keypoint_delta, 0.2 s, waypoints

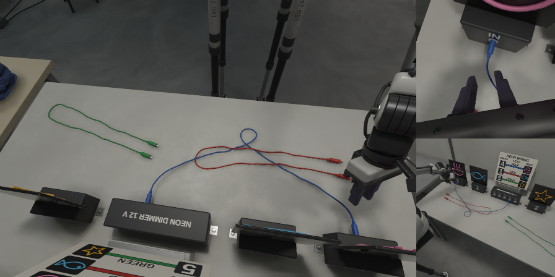R 338 528 107, 6 89 -45, -94 -11 -33, 29. Base. Camera 626, -5 89 46, 100 5 0

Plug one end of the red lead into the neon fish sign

R483506526524500523539500496 B500500500
